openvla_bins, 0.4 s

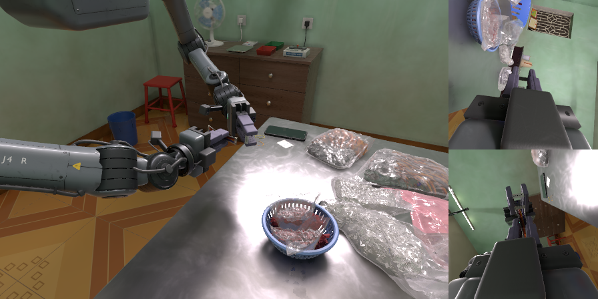R -7 -28 676, 59 -34 73, -7 88 48, 15. L 65 -32 687, 28 59 -76, 0 -79 -62, 22. Base. Camera 526, -1 -85 -52

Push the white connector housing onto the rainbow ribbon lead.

135 120 132 137 143 122 0 125 130 118 121 132 147 0 128 128 128
